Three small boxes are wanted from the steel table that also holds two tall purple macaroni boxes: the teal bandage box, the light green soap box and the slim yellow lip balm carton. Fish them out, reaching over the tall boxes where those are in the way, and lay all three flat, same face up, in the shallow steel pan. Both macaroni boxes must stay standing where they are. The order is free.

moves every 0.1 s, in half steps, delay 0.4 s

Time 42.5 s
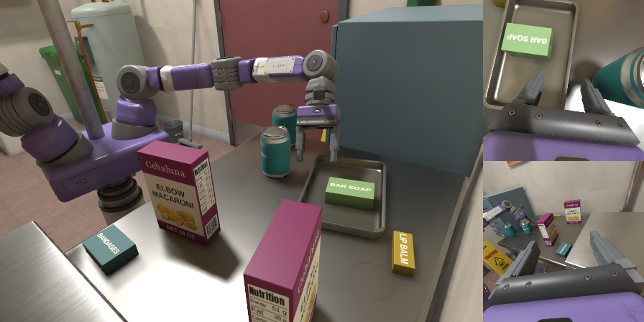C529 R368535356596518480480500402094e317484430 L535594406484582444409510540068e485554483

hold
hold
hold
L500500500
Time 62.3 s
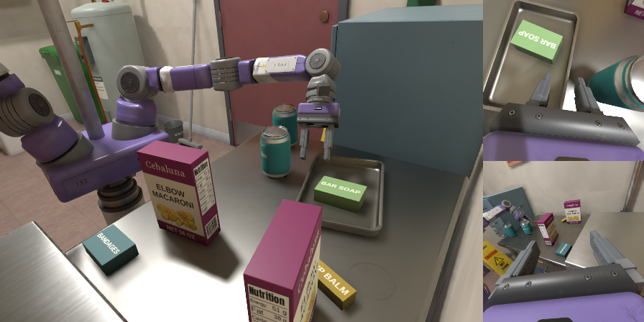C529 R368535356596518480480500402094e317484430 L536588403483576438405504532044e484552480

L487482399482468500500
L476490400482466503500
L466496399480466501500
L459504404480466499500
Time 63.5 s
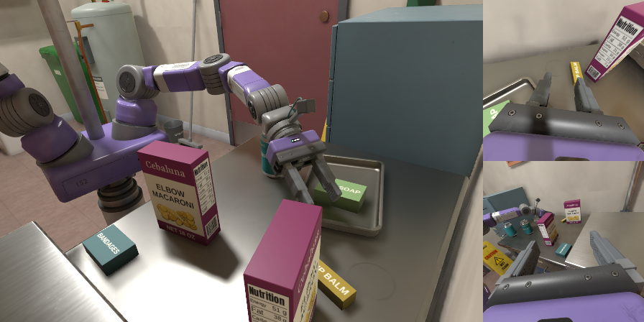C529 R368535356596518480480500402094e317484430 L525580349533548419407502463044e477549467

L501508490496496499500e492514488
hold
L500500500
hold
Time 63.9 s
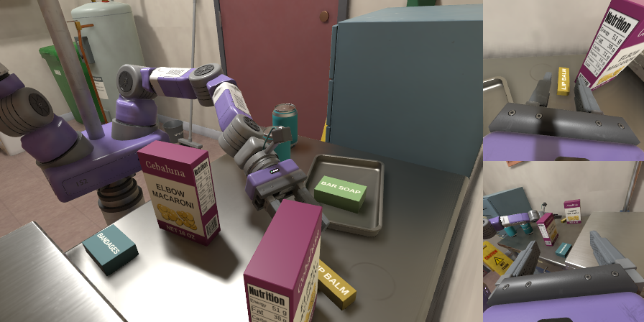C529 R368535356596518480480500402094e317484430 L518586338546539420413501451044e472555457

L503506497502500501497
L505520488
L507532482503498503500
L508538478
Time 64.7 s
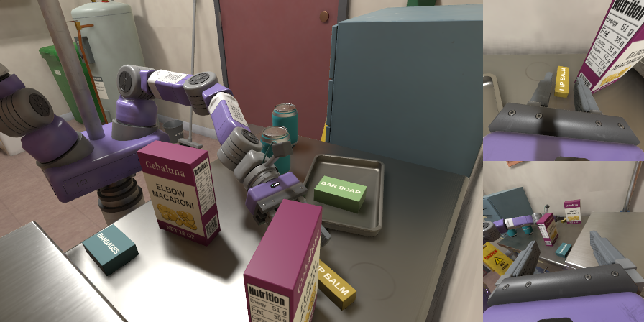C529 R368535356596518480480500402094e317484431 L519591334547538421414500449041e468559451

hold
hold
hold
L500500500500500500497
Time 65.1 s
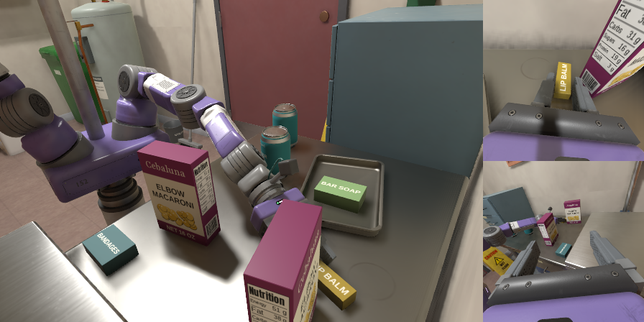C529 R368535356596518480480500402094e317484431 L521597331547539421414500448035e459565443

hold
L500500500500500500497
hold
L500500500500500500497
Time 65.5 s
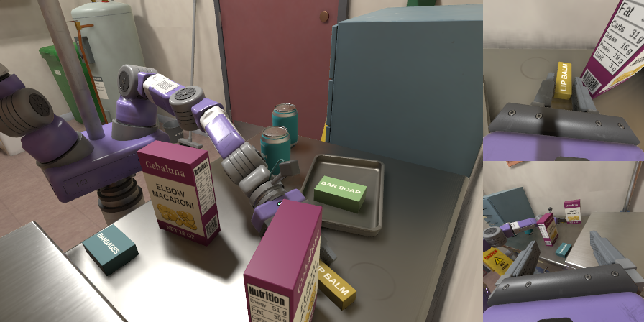C529 R368535356596518480480500402094e317484430 L521597331547539421414500448032e459565443

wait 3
L499482507500498500500
L500466521500494500500
L510456546500486500500
L516458564500476500500
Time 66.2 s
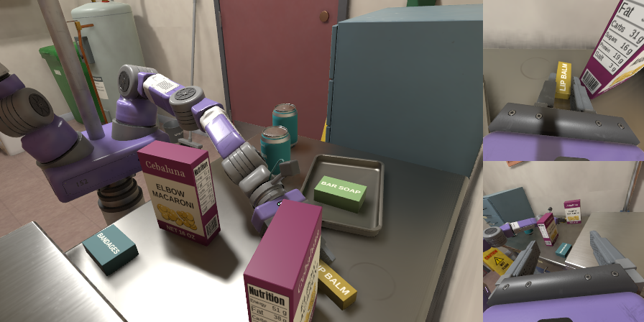C529 R368535356596518480480500402094e317484430 L521597331547539421414500448028e459565443

L524460576500468500500
L527466582500464500500
L530478587500464500500
L529492586499464502500
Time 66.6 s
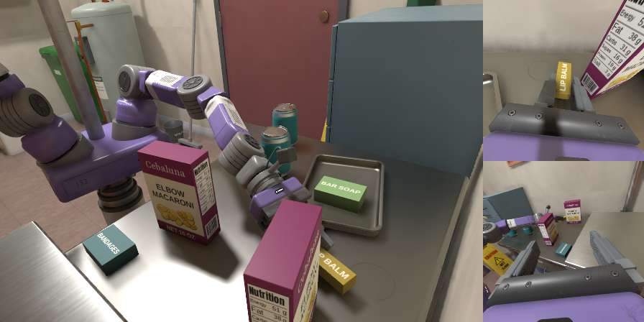C529 R368535356596518480480500402094e317484430 L522591335551539424417500444028e467558450

L527504579499466502500
L522512566500470500500
L518520547502478501500
L510522528502486501500
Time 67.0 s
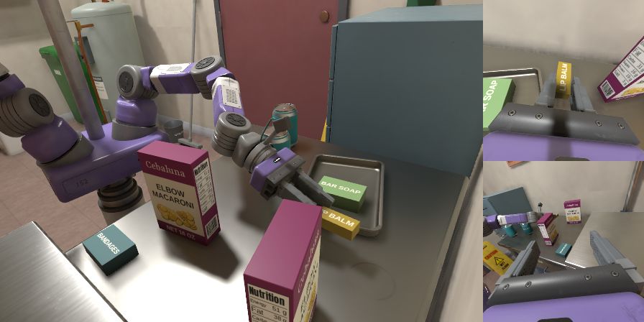C529 R368535356596518480480500402094e317484430 L528584355570539441435500424028e476548464

L504516514502492501500
hold
hold
hold
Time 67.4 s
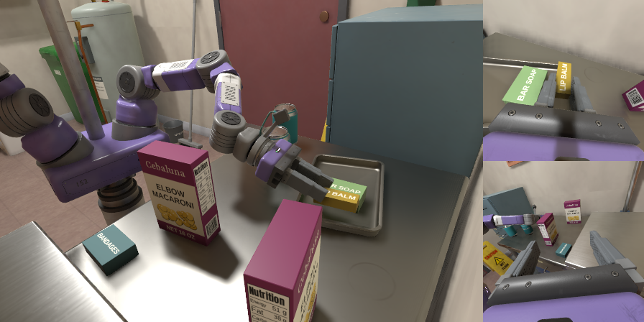C529 R368535356596518480480500402094e317484430 L533586367580539455451500413028e477548467

L501526498
L501548498
L500546500
L500524500
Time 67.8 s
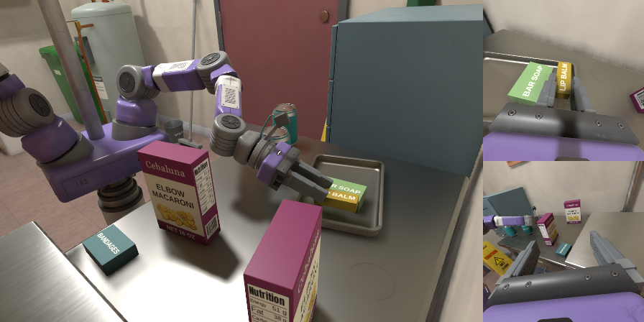C529 R368535356596518480480500402094e317484431 L533588369581539457453500412028e477548467

L500508500
hold
hold
L500500500499500502508
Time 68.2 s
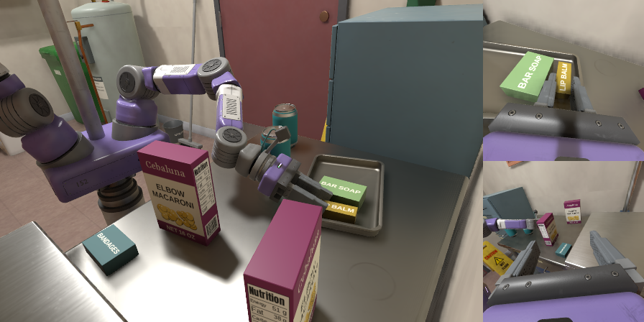C529 R368535356596518480480500402094e317484431 L533595368581539457453500412028e477552466

hold
hold
hold
hold
hold
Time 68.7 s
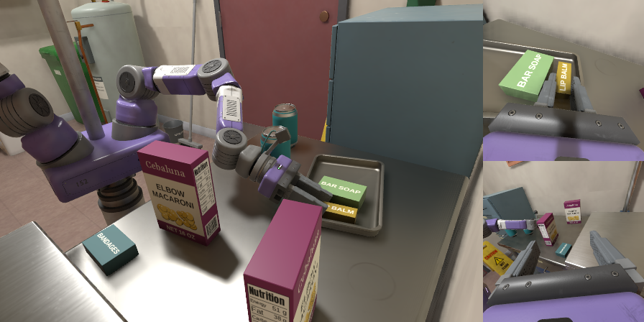C529 R368535356596518480480500402094e317484430 L533596368581539456453499412028e477553466

hold
hold
L499482502
L496462502
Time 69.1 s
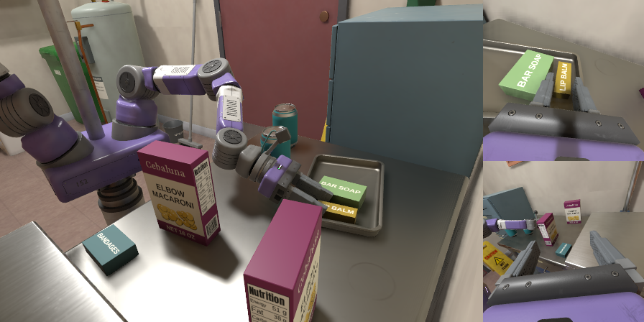C529 R368535356596518480480500402094e317484430 L533596368581539456453499412036e477553466

L492442503502500501500
L487434502503500505500
L479436500505502507500
L473450498503502505500
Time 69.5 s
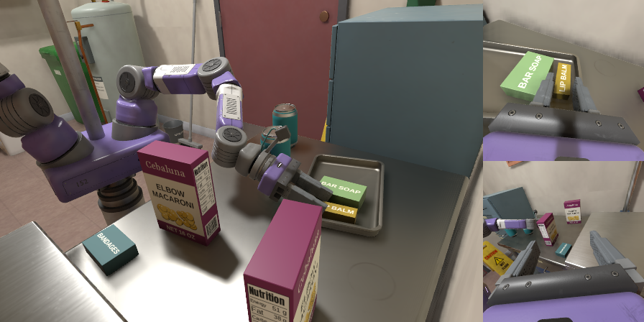C529 R368535356596518480480500402094e317484430 L533593368581539456453499412036e477552466

L482472500
L493492499
L501500498502500501500
L501500498
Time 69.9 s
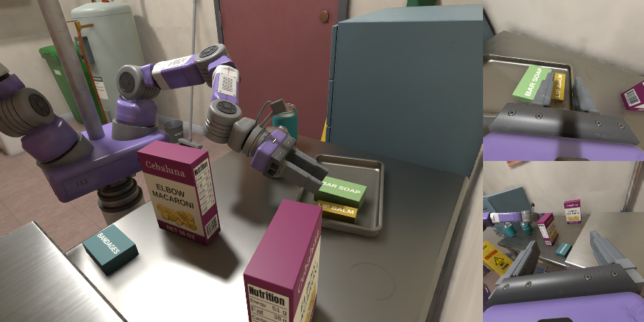C529 R368535356596518480480500402094e317484430 L528579369579543457452500412036e477542468

hold
L499498502500500500540
L487484502499500502540e503496505
L473468501499502502540
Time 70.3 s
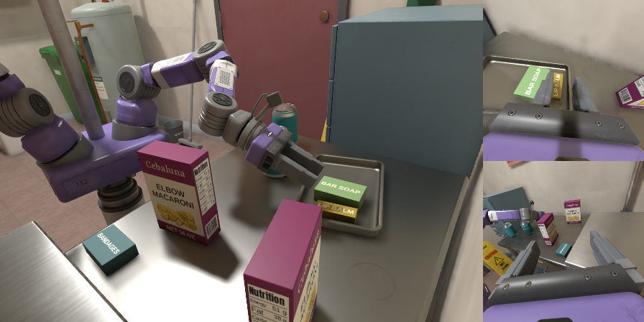C529 R368535356596518480480500402094e317484430 L528578369579545457452500412036e476541468

L457452500500504503540
L445440500502504504534
L430430498503504505500
R500500500 L420428497505506507500
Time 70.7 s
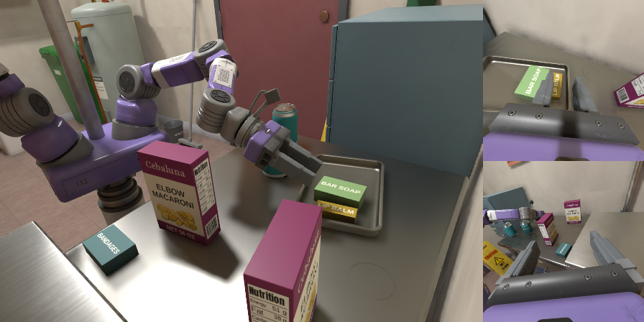C529 R368535356596518480480500402094e317484430 L525575369578545456451499413046e477539469

L415430495505506507500
L412436492505506504500
L406444490505504504500
L401450489505504507500
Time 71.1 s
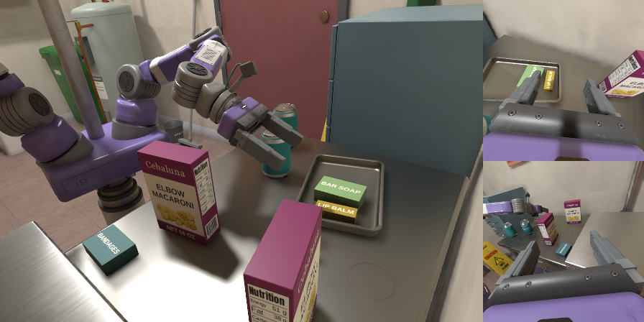C529 R368535356596518480480500402094e317484430 L513563369575548455449499414080e475532470

L398454486505506507500e468476473
L398462486505506504500e467482468
L397470485505506504500
L392476484506506505500
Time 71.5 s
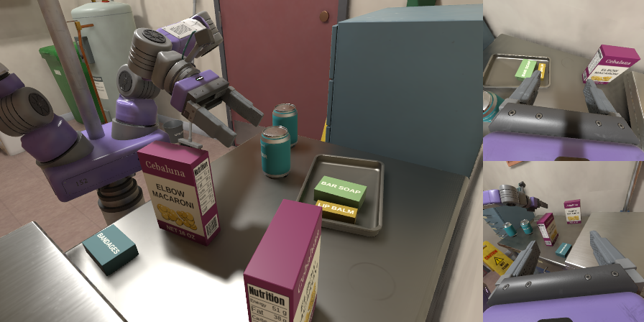C529 R368535356596518480480500402094e317484430 L491548367571553453445500416080e467521467

L390484484506504505500
L390494484506504505500
L392508484506506505500
L395520483506508505500
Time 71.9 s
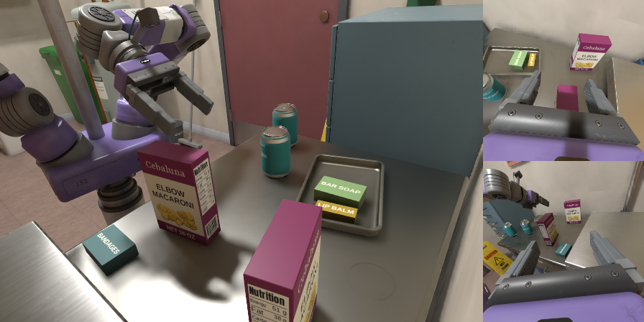C529 R368535356596518480480500402094e317484430 L468541364567557452441501419080e459517460

L402542482503508505500e464520456
L412562482503506505500e471530457
L431584482505506507500e482538460
L446594483505508507500e489542467
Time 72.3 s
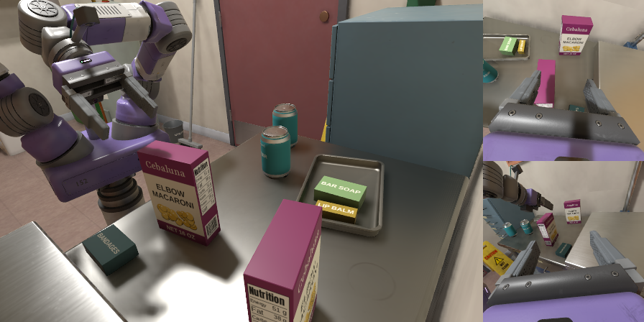C529 R368535356596518480480500402094e317484430 L445542361563561452438502422080e449515451

L465604483503508505500e499548473
L479606484500506506500
L492600485500504506500
L498586487
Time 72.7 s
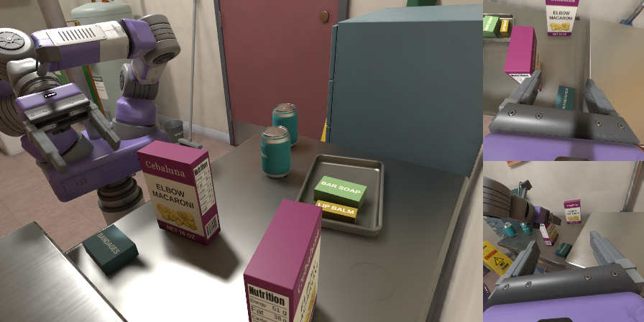C529 R368535356596518480480500402094e317484430 L431556358558565451435502424080e445521445

L501564490500502503500
L502544494
L503522497
hold
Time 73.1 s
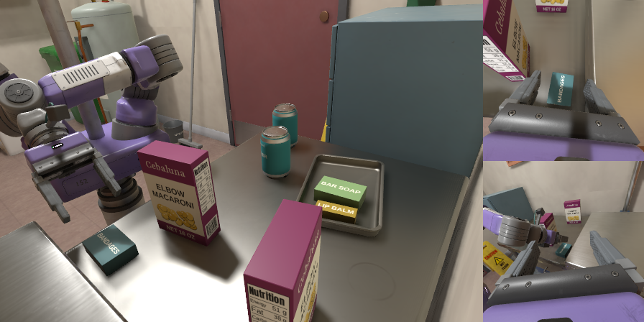C529 R368535356596518480480500402094e317484430 L427577354554567450432500427080e445531439

hold
hold
hold
L504516498500500500497
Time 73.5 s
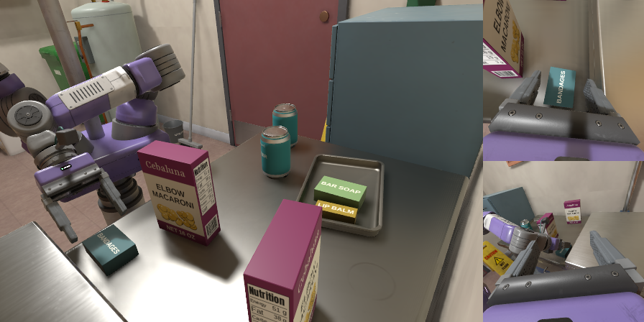C529 R368535356596518480480500402094e317484430 L427586353553568449431500427080e446536438

L508534494
L509546492502500501500
L509544492502500501497
L508534494
L504524495500500500497
L503512497
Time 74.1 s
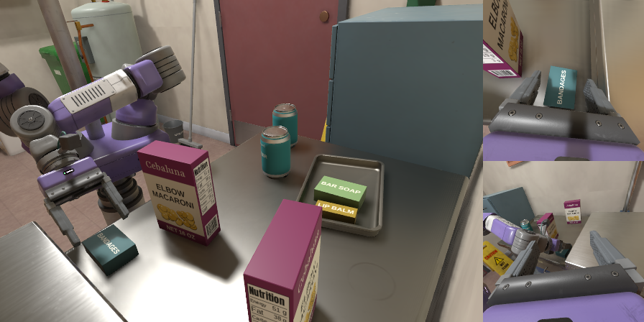C529 R368535356596518480480500402094e317484430 L428590352553568449431500427077e446539437

hold
hold
hold
L500500500500502500497
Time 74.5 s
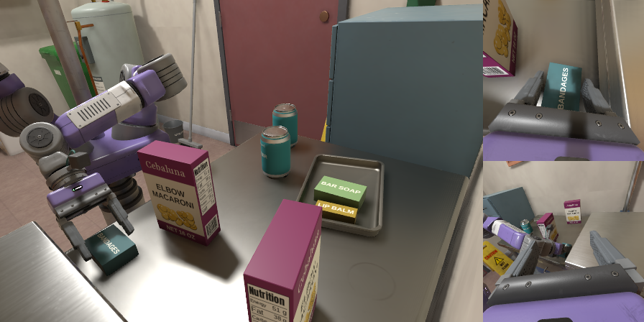C529 R368535356596518480480500402094e317484430 L429597351553569450431500427071e446542436

hold
L500500500500500500497
hold
L500500500500500500497
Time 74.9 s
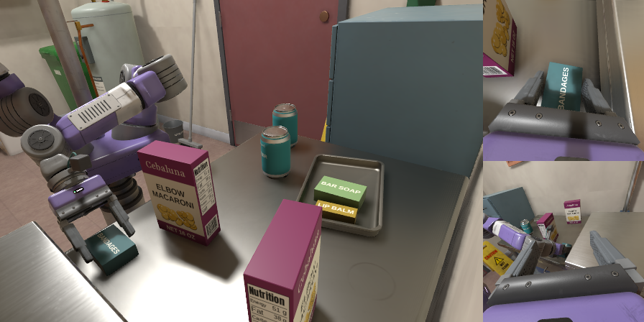C529 R368535356596518480480500402094e317484430 L429597351553568450431500428068e446542436

L500500500
L500500500500500500497
hold
hold
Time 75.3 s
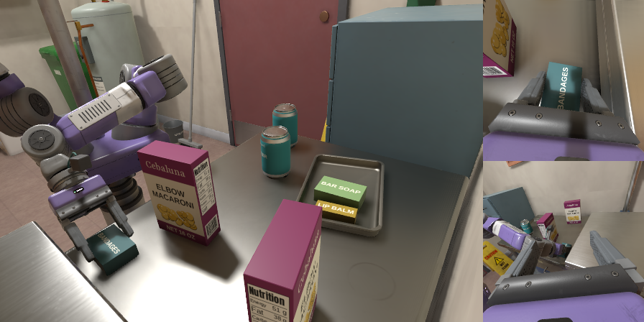C529 R368535356596518480480500402094e317484430 L429597351553568450431500428063e446542436

hold
L503480500e502496501
L508460497e505486507
L519440490e503476508
L529426485500498500500
L538416480502498501500
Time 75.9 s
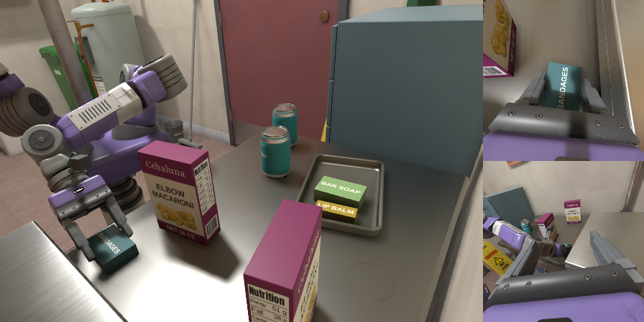C529 R368535356596518480480500402094e317484430 L429596351553568450431500428062e447541437

L544408477500498503500
L547406477
L548406478500500503500
L554410481
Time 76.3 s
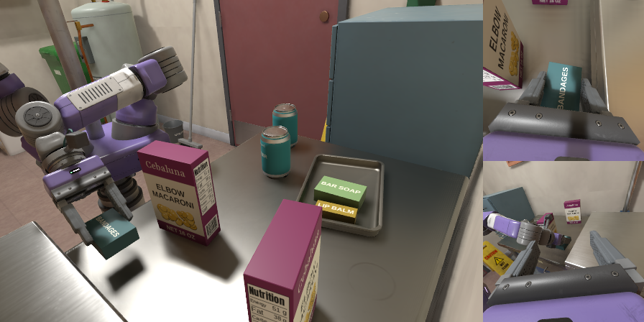C529 R368535356596518480480500402094e317484430 L435581348553569451432500427062e447535439

L560412483
L570420489500500500500
L578426499500500503500
L587442509
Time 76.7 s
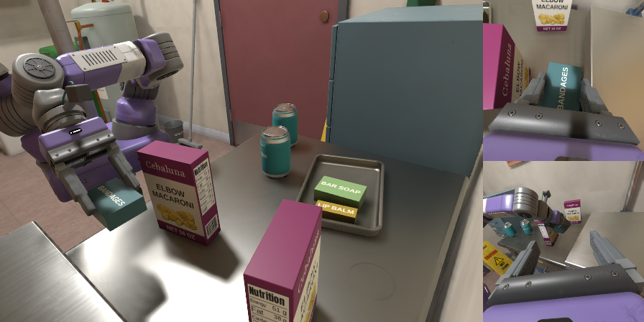C529 R368535356596518480480500402094e317484430 L446561343552570451432499427062e445528441

L594458520
L599474530
L599488538e554502539
L597502544e560508547
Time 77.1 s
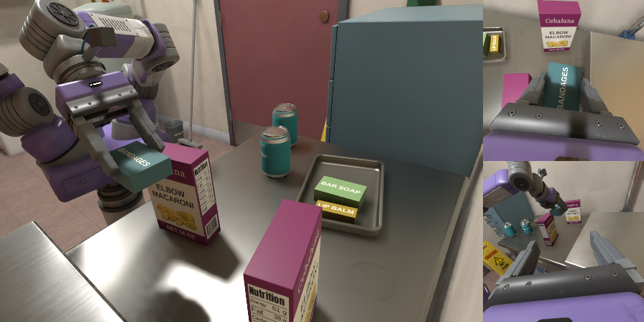C529 R368535356596518480480500402094e317484430 L462546343550571451432498427062e445524442

L596512548
L593518551498502499500
L590520552
L589528553
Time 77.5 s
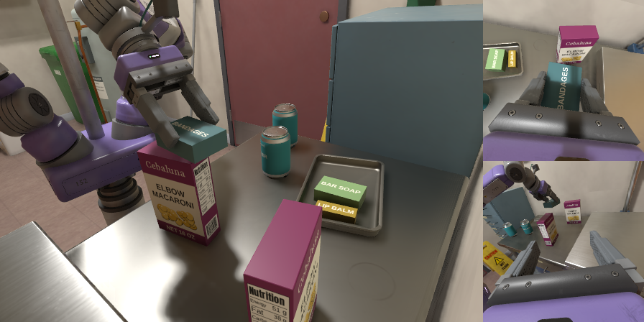C529 R368535356596518480480500402094e317484430 L483542350551571451432498427062e455524450

L587530552
L586534553500502500500
L586536553
L586540553501502498500e536530547
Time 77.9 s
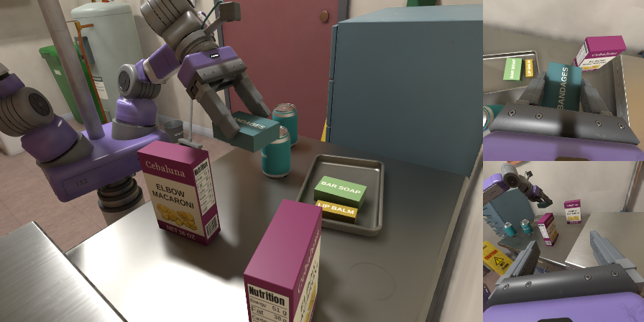C529 R368535356596518480480500402094e317484430 L503547361551570450431498427062e467526462

L583544554
L582548552
L579552552498500499500
L575556551
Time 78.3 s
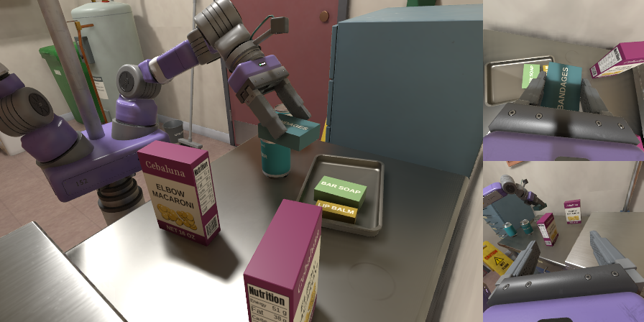C529 R368535356596518480480500402094e317484430 L519554371550570450431498428062e474529471

L573560550500502497500
L570564550500502497500
L565568551
L554566544498500499500
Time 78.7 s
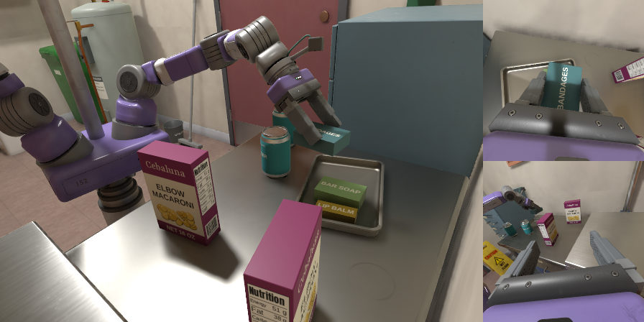C529 R368535356596518480480500402094e317484430 L538566383550570449430499429062e481537482

L545560536
L530548526500500497500
L517534517
L506518508
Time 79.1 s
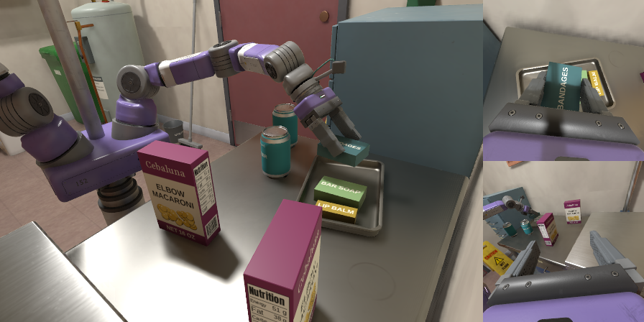C529 R368535356596518480480500402094e317484430 L552580394551569449429499429062e485545489

hold
L500500500
hold
L500504500
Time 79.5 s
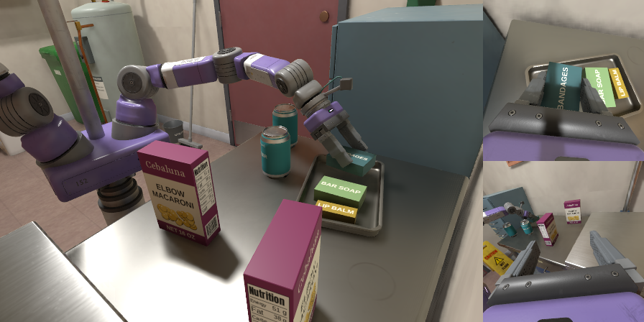C529 R368535356596518480480500402094e317484430 L556587398552568448429500429062e486549491

L501526498e503520497
L501546498e503532500
L501544498
L500524500
hold
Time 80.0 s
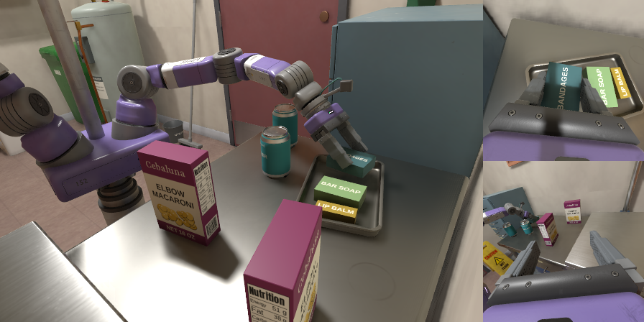C529 R368535356596518480480500402094e317484430 L556590398552568448429500429062e486551491

L500502500
hold
hold
L500500500500500500511
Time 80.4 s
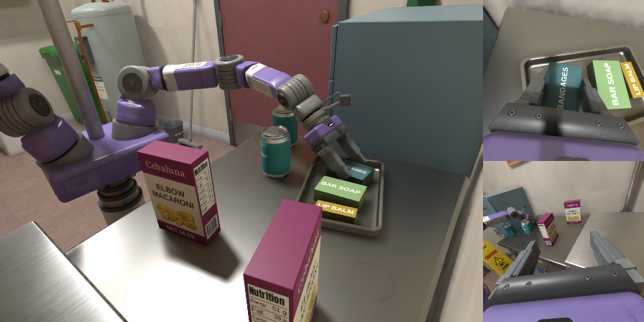C529 R368535356596518480480500402094e317484430 L556596398552568448429500429062e486554492

hold
hold
hold
hold
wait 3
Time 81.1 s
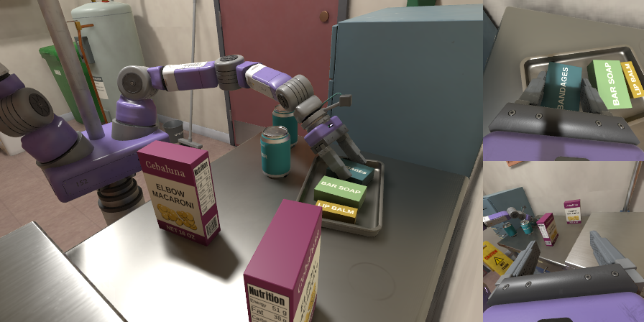C529 R368535356596518480480500402094e317484430 L557596397552568448429500429073e486554491

L500480500500500500508
L499458502
L492438506
L484430513
L472420520
L461416527
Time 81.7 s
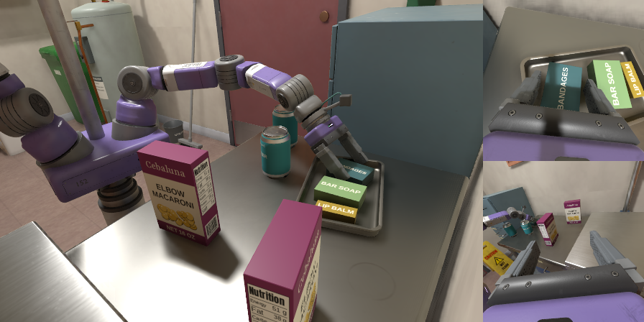C529 R368535356596518480480500402094e317484430 L557595398552568448429500429081e486554491

L460422528
L463434524
L471452518
L481466513e496484517
